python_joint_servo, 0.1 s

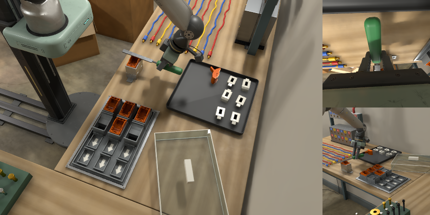R joints 3 49 4 86 -3 71 2, 535 -3 65, -44 -1 -90, 1 -100 0, 26. Torso joints 575. Base. Camera 774 -690 814, -19 54 -82, 94 35 2
arm.servo_j([0.047, 0.856, 0.068, 1.507, -0.057, 1.232, 0.033])
arm.gripper.move(0.026)
torso.move(0.575)
base.move(0.000, 0.000, 0.000)

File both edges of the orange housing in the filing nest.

arm.servo_j([0.059, 0.782, 0.066, 1.645, -0.058, 1.141, 0.027])
arm.gripper.move(0.019)
